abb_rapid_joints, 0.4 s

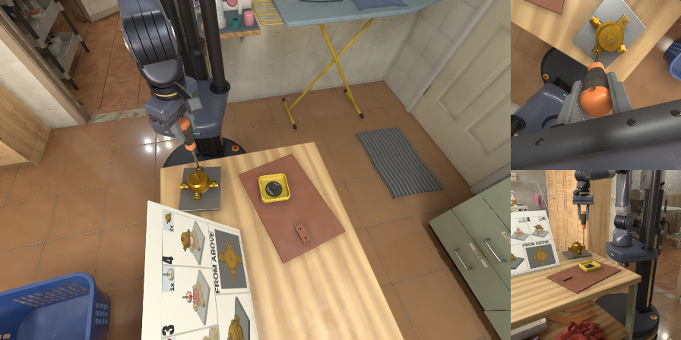R joints -26 13 84 0 83 140, 404 168 1081, -1 0 -100, 91 -41 -1, 31. Torso joints 462. Base. Camera 774 362 1507, -53 -4 -84, -7 100 0
MoveAbsJ [-25.9,13.4,84.0,0.1,83.3,140.0], vmax, fine, tool0;
g_MoveTo 31.4;
Set_torso [461.7];
Set_base [0.0,0.0,0.0];

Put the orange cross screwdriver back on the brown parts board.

MoveAbsJ [-30.1,7.1,85.2,-2.4,81.1,121.2], vmax, fine, tool0;
g_MoveTo 28.0;
